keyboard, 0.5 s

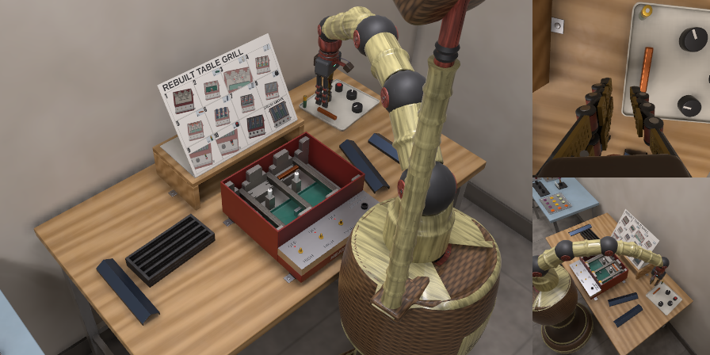R 198 1389 1799, -1 100 0, 57 1 82, 23. Base. Camera 1503, 0 70 71, 100 0 0

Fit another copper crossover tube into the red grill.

> d14 f26 w36 k1 e6 l1
